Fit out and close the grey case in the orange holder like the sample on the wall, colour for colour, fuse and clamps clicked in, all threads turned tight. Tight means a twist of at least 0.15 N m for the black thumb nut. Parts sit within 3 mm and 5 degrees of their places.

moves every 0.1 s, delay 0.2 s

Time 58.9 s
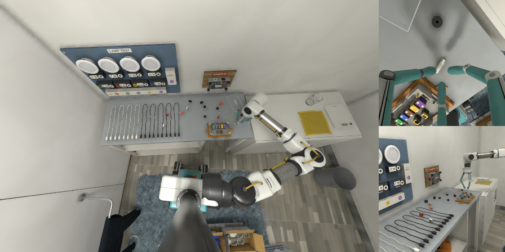C570 R595746350493600497532499405025t500481700i517509699m484510699e639665263

hold
hold
hold
R498500499
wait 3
R499505498
R499510498
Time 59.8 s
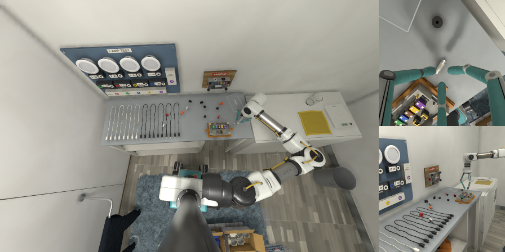C570 R594746350493600497532499405025t500481700i517509699m484510699e638665263

R498518498
R498522498501501500500
R498524498
R499521498t500503500i498499500m502499500
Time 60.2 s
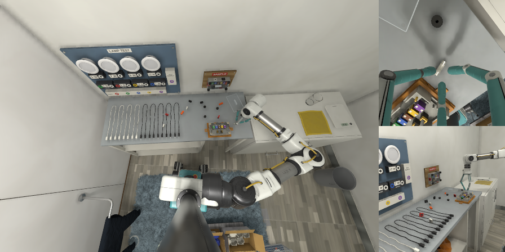C570 R594750350493600497532499405025t500481700i517509699m484509699e638666263

R499516498t500505500i496498500m504498500
R499511499t500505500
R499506499t500505500i496498500m504498500
Rt500505500i496498500m504498500
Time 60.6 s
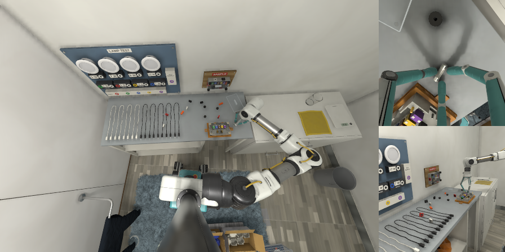C570 R594756350493600498531500405019t500485700i514508699m486508699e638668263

Rt500505500m504498500
R499501498t500500499i496498500m504497500
Rt500499499i496497500m504497500
Ri496497500m504497500
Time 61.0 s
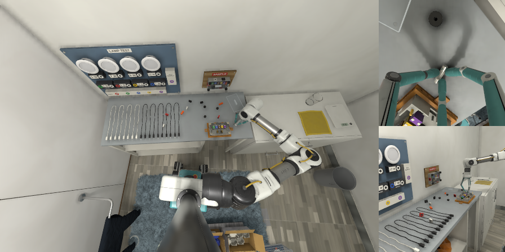C570 R594757350493600498531500405012t500489700i511507699m490507700e638669263

Ri496497500m505496500
Rt500500501i495497500m505496500
Ri495496499m505496499
Rt500502499i498498499m503497498
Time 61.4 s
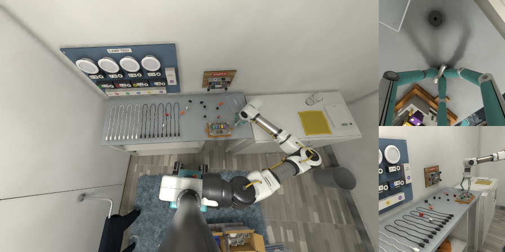C570 R594757350493600498531500405008t500486699i507505700m493505700e638669263

Rt500507497i494496496m508495496
Rt500510496i490494495m512493494
Rt500508498i491495497m509494496
Rt500507498i492495497m509494496
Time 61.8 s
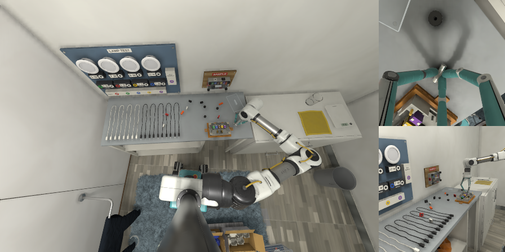C570 R594757350493600498531500405005t500486699i505504699m495504700e638669263

hold
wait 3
R500501498
hold
hold
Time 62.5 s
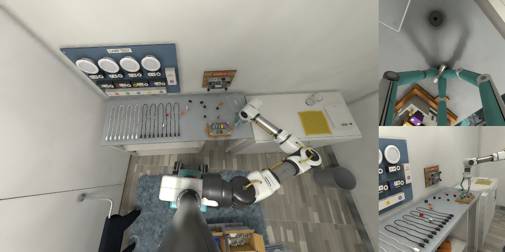C570 R594757350493600498531500405004t500487699i505503699m496503699e638669263

R500500499
R500497499
R499491499
R497483497500501500500
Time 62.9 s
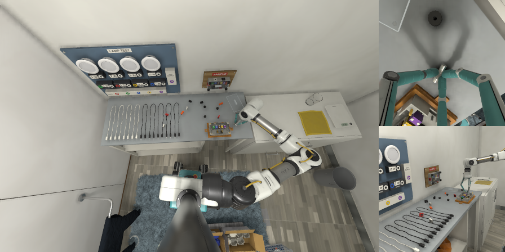C570 R594757349493600498531500405004t500487699i505503699m496503699e638669263

R490476493500502500500
R481471489500505500500
R466472481500508500500
R453477473500511500500e493498517
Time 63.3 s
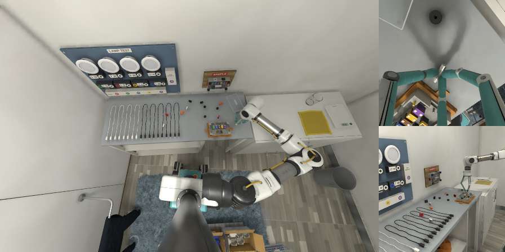C570 R592752348493600498530500405004t500487699i505503699m496503699e638667262

R442485467500513500500e492502519
R437492464500514500500e489505524
R439500465500513500500
R447506470500512500500
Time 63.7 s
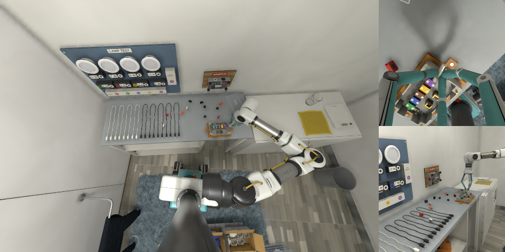C570 R578744340493600499518501402004t500487699i505503699m496503699e639665262

R461511478500509500500
R474514485
R486512492499503501500
R494509495
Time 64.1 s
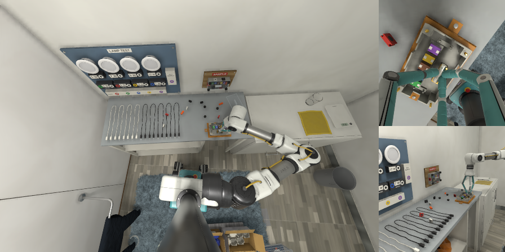C570 R562746332493600501505501400004t500487699i505503699m496503699e637668266

hold
R499502498500500500500
R499501499
hold
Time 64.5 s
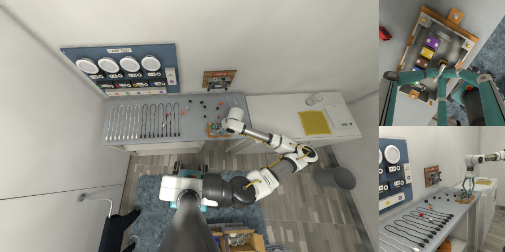C570 R559749330492600500504500400004t500487699i505503699m496503699e636670267

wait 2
R500502499
R499503499
R499505499
R499505499
R499505499
hold
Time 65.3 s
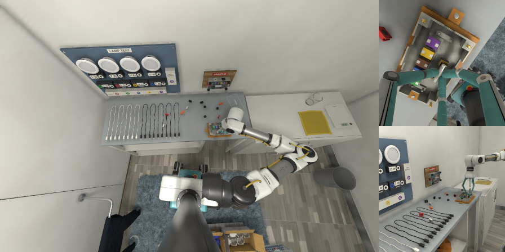C570 R559749330493600500504500400004t500487699i505503699m496503699e636670267

hold
hold
R499502498
hold
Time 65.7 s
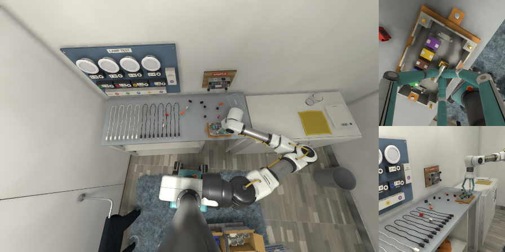C570 R559750330493600500504500400003t500487699i505503699m496503699e636671267

R499503498
R499505498
R499506499
R499507499
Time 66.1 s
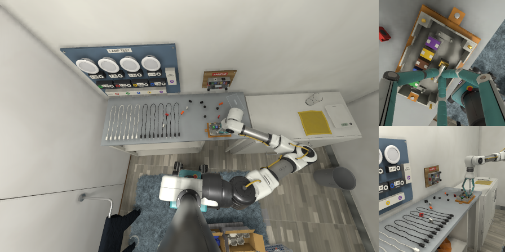C570 R559750330493600500504500400003t500487699i505503699m496503699e636671267

R499507498
R499508498
R499509498
R499510498
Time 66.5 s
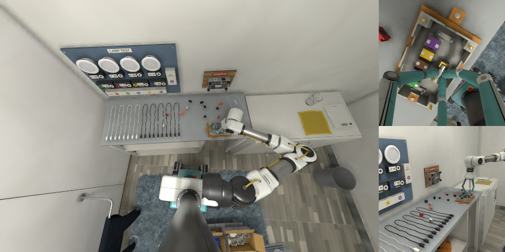C570 R559751331493600500504501400003t500487699i505503699m496503699e636671268

R499510498
R500510498
R500511498
R500512498
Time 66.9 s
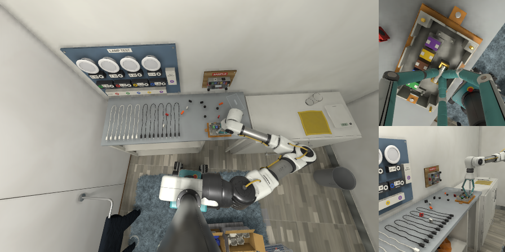C570 R559752331493600500504501400003t500487699i505504699m496504699e636672268

R500514498
R499500499500500500500
Rt500508498i491493497m510493497
Rt500509497i489493496m511492496
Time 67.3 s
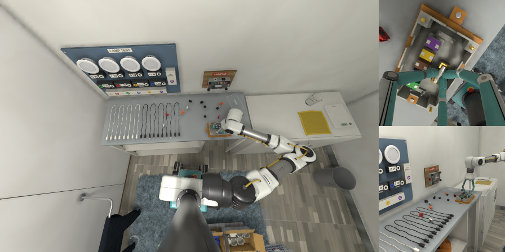C570 R559753332492600501504501400003t500487699i505504698m497504698e636672268

R499502498t500506498i492494497m508494497
hold
hold
R500501498500501499500i493495497
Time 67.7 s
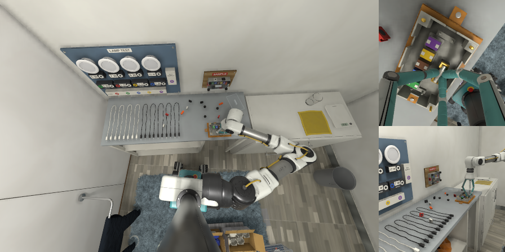C570 R559752331492600501504501400003t500487699i505504699m496504699e636672267

Rt500503499i498498498m502497498
Rt500498500i506502500m494502500
Rt500496501i510505501m489505501
Rt500496501
Rt500497501i510504502m489505502
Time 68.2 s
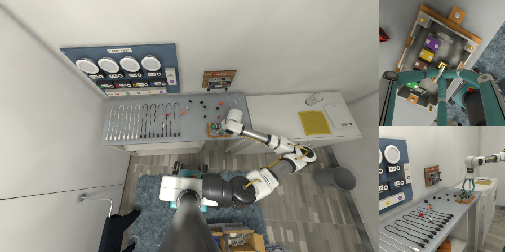C570 R559752330493600501503501400005t500486699i506504698m495504699e636672267

R499499499t500499500i507502501m489505502
R498496499t500499500m488506502
R498490499499501500500t500498500i501501500m487507502
R498483501499505500500
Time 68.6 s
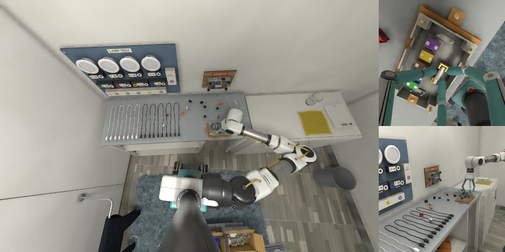C570 R559752330493600501503501400019t500482700i516509700m490506698e636672267

R499478507499513500500m501500500
R498478513498523499500m505497500
R498484521497536499500
R498490527497548498500
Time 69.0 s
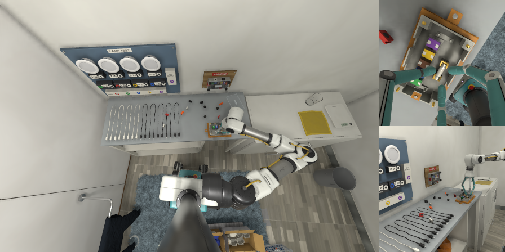C570 R559747331493600500498500400030t500480700i517510700m478513700e636670268

R498496532496556498500
R498498534497561498500e476505538
R498499536497563498500
R498500536497564497500
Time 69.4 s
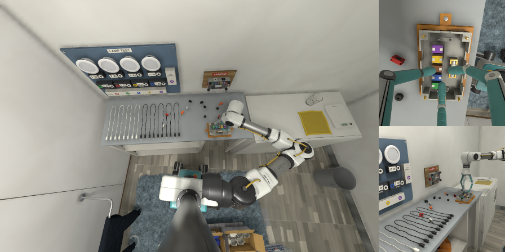C570 R559743339494600500452497412027t500480700i517510700m483510700e633670274

R498500536498564497500
R498501535498563497500
R498501532499559498500
R498501529500553498500
